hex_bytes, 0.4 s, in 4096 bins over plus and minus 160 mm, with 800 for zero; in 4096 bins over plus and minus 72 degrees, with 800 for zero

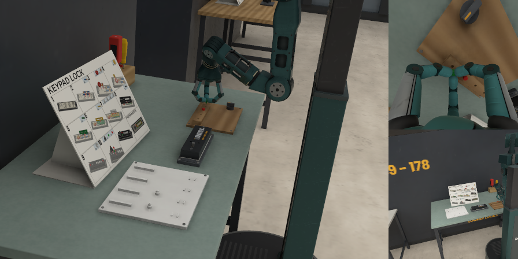R 109 702 1863, 0 100 0, 3 0 -100, 7, tips 0 -11 135, 11 6 136, -10 6 136. Base. Camera 744, 4 40 91, 100 -9 0

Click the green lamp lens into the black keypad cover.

788B7974980280E605FFF800800800800800800800800800800800800
